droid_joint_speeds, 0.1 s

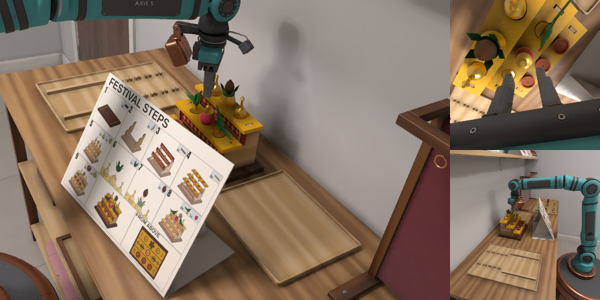R joints -22 8 89 0 83 -138, 693 251 970, 0 0 -100, -35 -94 0, 33. Base. Camera 457 -769 1543, 23 78 -59, 97 -21 10

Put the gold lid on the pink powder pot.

[-0.01, -0.23, -0.02, 0.00, 0.25, 0.01, 0.70, 0.000, 0.000, 0.00]
